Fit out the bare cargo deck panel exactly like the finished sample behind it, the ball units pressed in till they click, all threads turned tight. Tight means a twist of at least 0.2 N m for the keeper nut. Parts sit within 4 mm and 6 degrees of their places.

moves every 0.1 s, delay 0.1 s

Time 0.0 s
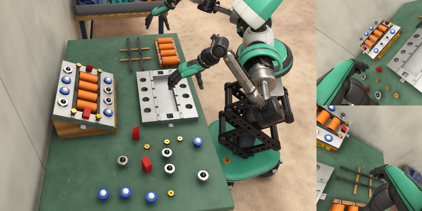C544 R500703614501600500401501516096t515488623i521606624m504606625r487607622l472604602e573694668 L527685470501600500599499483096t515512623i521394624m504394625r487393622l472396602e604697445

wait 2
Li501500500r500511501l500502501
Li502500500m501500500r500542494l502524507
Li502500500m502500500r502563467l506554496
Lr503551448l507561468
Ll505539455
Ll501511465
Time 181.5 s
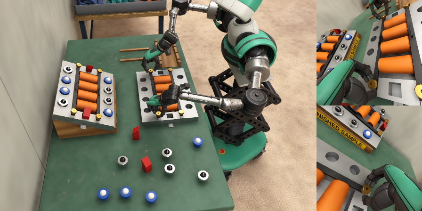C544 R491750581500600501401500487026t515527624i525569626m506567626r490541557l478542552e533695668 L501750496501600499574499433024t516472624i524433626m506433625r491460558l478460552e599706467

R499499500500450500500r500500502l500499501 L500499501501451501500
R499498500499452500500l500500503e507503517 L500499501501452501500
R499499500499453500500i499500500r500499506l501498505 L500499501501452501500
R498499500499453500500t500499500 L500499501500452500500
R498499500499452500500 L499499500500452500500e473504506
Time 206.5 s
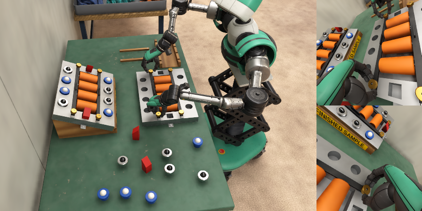C544 R491750581501600501402501483024t515529624i524568625m507567625r490541558l478541552e533694669 L501751496501600499577499436027t516473624i524432626m507432625r491460562l478460556e599704466

R500500500499451500500 L500499501501452501500r500500502
R500499501499453500500e507503516 L500498501500454501500l501500501
R499500501499454500500 L500500501500454500500t499501501
R498499500499454500500 L499500501501453500500r499500501l501500502
R499499500499453500500 L499500501501452501500e473501506
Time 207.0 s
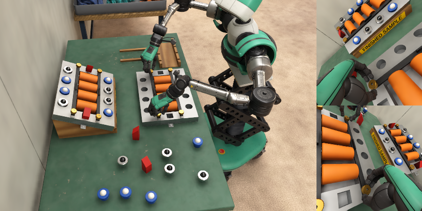C544 R490750581500600501448501415024t515529624i524568625m507567625r490541558l478541552e537696679 L501750497501600500599499514027t516474624i524432626m507432625r491460565l479461558e603703465

R499500500500451500500t500503500i500496500m500501500r500500508l501498507e492526479 L500500501500450500500t500496500i500506500m500504500r500500501
R499501500500446500500i500495500 L500499501500446499500t500494500m500505500r500500501
R500502499500444500500i500495500 L500501501500445499500t500494500i500506500m500505500
R500501499500452500500t499500500i500498499m500499500 L500503501500452499500t500498499i500502499m500501499
R500501499500473500500t500505499i499497499m500497500r500500499l500501499 L501503501500472499500t501495498i499504498m499502498r500500499l500500499
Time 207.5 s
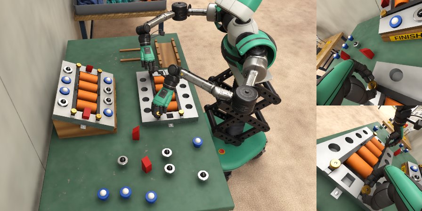C544 R490750581500600500533500406022t516530624i524565626m507568625r490540565l479539559e532706666 L501750497499600501551500586020t515471625i524436626m507435626r490460566l479461559e586705471

R500501500501512500500t500511497i499496498m500495499r500500497l501500497e502498511 L502503500500511498500t502490497i499505498m499505498r500500497l500500497
R500500501501544501500l501500497 L502502499499543498500t502488497
R502499501500556501500t500512497i499495499m499496499r500500497l501500497 L503501499499556499500t502489497r500500497l501500497
R501499500499555501500t502510498i499494499r500500497e513486539 L502501499499556499500t500489497i499505499r500500497l501499498
R501500500499552500500l500500498 L501501498499553499500t499490497l501499498
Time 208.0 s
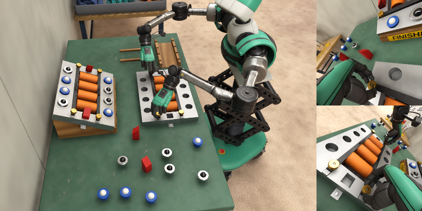C544 R490751581500600501509501400019t514532624i524565625m506566625r490540562l479539556e534706671 L501751497499600500570500572018t517469624i524437625m506436625r490460563l479461556e591705469

R501500500499549500500m500495498r500500497l500500498 L501501498500550500500t498491497i499506498r500500497l500500498
R501500500499548500500 L501501498500549500500
R500500499500548500500i499493498r500501497l500501498 L500501498500549500500t497491497r500499497l500500498
R500500499500549500500 L500501497500549500500
R500500499500550501500 L500501497500550500500
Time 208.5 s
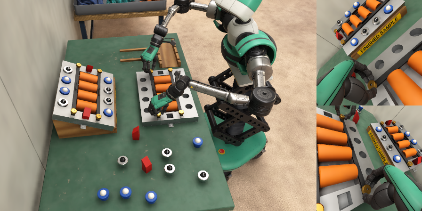C544 R490751581500600500430501428019t515532624i524565626m506565625r490540558l479539553e536698678 L501751497500600500600500492018t517469624i524437625m506436625r490460559l479460553e605703465

R500500500500551501500r499501499l500501499 L499501497500551500500r500499498l500499499
R500500499500552500500 L499501498500552499500e470505507
R500500499500557500500 L499501498500557499500
R500500499500559500500t501506498i499495499m500498499r500501499e490501447 L498501499501560500500t498493499i499505499m500504499r500499499
R500500499500551500500t500502500i500499500m500499500r501500500 L498502499502552500500t500498500i500502500m500501500r499500500
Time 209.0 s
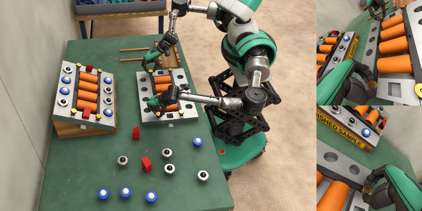C544 R491751580500600500401500511019t515531624i524565625m506565624r490542557l478541552e531697662 L501751496501600499556498417018t516469623i524436625m506436625r490459557l478459552e594705468

R500499500500534500500t500499500i500501500m500501500e497492467 L499501500501535500500t500501500i500499500m500499500r500500501
R500499500500496500500i500502500m500501500r500499500 L499501500500497500500t500502500e501498499
R500498501501461500500t501498500i500502500m500502500 L500500500500462500500t499502500i500498500m500498500e535493484
R501497502501443500500i500502500m500503500 L502497499501443501500m500498500
R501498502500440500500t500499500i500501500m500502500 L503496500501441501500
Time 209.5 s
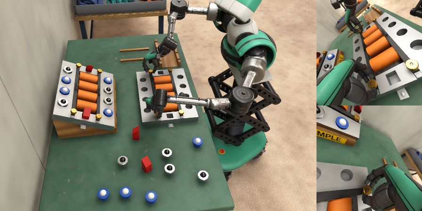C544 R490751580501600500406500535023t515529625i525567626m506566625r490541557l478541552e530694656 L500751496501600499534499406023t517471624i524433626m506435625r490458557l478459552e588706470

R500498501500443500500t500498500m500499500r500500501l500499501 L500497501501444501500i499501499
R499500501500447500500m500499500r500498503l500499504 L499499501501448501500
R499500500499450500500i499500500r500499506l500499503 L500500501501451501500
R499499500499451500500e509505521 L501499500501452501500i500499500l500500501
R500499501499452500500t500499500l501499504 L500499500501452501500
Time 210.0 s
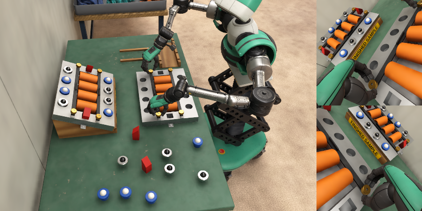C544 R490750581500600502417501444026t515527625i524568626m506567625r490540560l478540555e535697676 L501751496501600500596499473024t516472624i524434625m506433625r490458557l478459552e604703465

R499499501499452500500r500500502 L500499500501452500500
R498500500499452500500r500500502l501500504 L499500501500452500500t500501500r500500502l500500501
R498499499499452500500t500503500i500497500m501501501r500500503l500500502 L499500501500452500500t499500500m501501500r500501509l501502507e467502508
R499500499500448500500t500506500i500494500 L499501501500448500500t499496500i500504500m501505500
R500501499500443500500i500494500 L500500500501443500500t499496500
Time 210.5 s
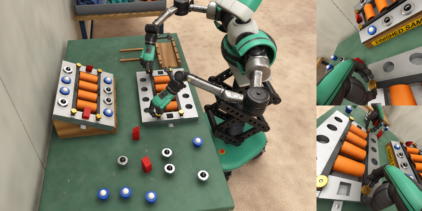C544 R490750581500600501486501401027t515526625i524568626m506568625r490540565l479539559e535702676 L501751497500600501585500553025t516472624i524433625m506433625r491459560l478460555e597704467

R500501499499448500500t500501500i500498500m500499500 L500501501501447499500t499496500m500505500
R500501499499459500500t500504499i499497499m499497499r500500499l500500499 L500502501500459499500t501499500i500499500m500501499
R500501500500492500500t500510497i499496498m499495498r500500497l501500498 L500502501499492498500t502495499i499501500m499503499r500500499l500500499
R500501501501530500500t500512496i499494498m500495498l501500497e507498529 L501502500499530498500t503490497i499503499m499505497r500500497l500500497
R501500502501553501500t500512496i500496498r500500497 L502501499499552499500t502489497i499505499m500507498
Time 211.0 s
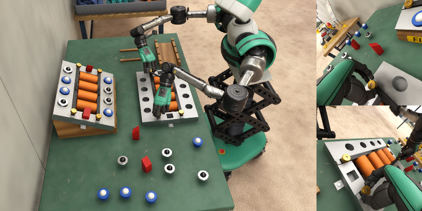C544 R490751580500600499553499415021t516529625i523564626m506566625r490540565l479539559e531707660 L500751497499600500532500595021t515471625i524435625m506435626r490459566l479461559e581706473

R501500501500556501500t501508498i499494499r500500497l501500497 L502500499500556500500t500489497m500506498r500500497l501500497
R501500500499554501500t503507499m500495499r500500497 L500500498500554500500t498490497r499500497l501499498
R500500500499551501500t504508498m499494498r500500497l500500498e508480522 L500500498500551500500t497491497l501499498
R501500500499548500500t504507499i499495499m499496499r500500497l500500498 L500500498500548500500r500500497l500500498
R500500500499548500500t505507499l500501498e500490501 L500500498500548500500
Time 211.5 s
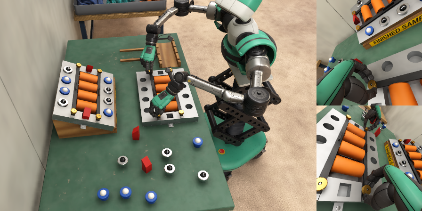C544 R490751581499600501465500406019t513531624i524565626m506566625r490540560l479539555e536702678 L501751497500600500594500533019t517469624i523435625m506436625r490459561l479460555e601703466

R500500500499549500500i499494498r500501498 L500500498500549500500r500499497l500500498
R500500500500550500500t505508498i498493498m500496499l500501499 L500500498500549500500
R500499500500551500500t504507498i498494498l500501499 L499500498500550500500e488499502
R501499499500551500500r499501499 L499500498500551500500t496491498r500499498l500499499
R500500499500554500500l500501499e488496457 L499500499501554500500
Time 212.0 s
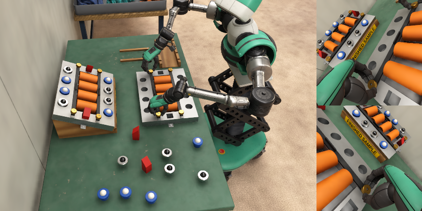C544 R491751581500600500407501464019t514531624i524565626m506565625r491540558l479540552e534698673 L501751497501600499587499451019t517469624i523435625m506436625r490459558l479460553e603703466

R500500499500559500500r499501499 L499501500501559499500
R501500499500556500500t502504499i499497499m500499499 L499501501501557500500t499496499i500504499m500502499
R501500499500545500500t501501500i500501500m500501500r501500500l500499500e495498457 L500501502501546500500t501501500i500501500m500499500r500500501l500501501
R501500500501530500500t501500500i500502500m500502500r501499501e498490470 L501501502500530499500t501501500i500499500
R501499500501514500500t501499500i500502500m500502500 L501500501500514499500t501501500m500497501
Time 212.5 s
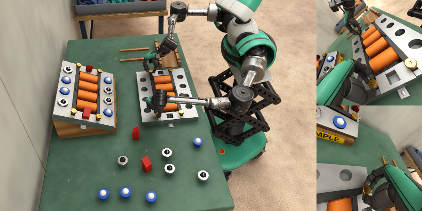C544 R491751580500600500415501552020t514530624i524566626m506565625r490541557l478541551e530698651 L500751496500600500515500401020t516470624i524434626m505437625r490458557l478459552e583706472

Rt501498500i500502500m500503500 Lt500501500i500498500m500497500
Ri500502500
Rm500500501
R500500500500493500500t500498500r500499502l500500503 L500499500500487500500
R499499499500480500500r499501505l501499503 L501499500500464500500
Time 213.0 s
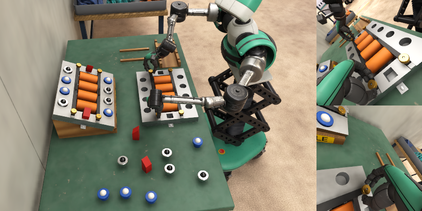C544 R491751580500600501422500563026t515528625i524569626m506568625r491540557l478540552e530696647 L500751496500600500502500400025t516472624i524432626m505433625r490458558l478460553e579706474

R500498499500469500500i500499500m501500500r499500505l501499506 L502498500500446500500
R501497500500466500500r500499503e504493532 L503497500500440501500t500501500m500499500r500500502l501500502
R501498501500467500500r500499503 L501497501501441501500t499502500m501499500l500500503
R500499501500470500500r500500502l500500502 L500498501501446501500i500501500r500503504l500500503
R500501501500472500500 L500500501501450501500r500503504
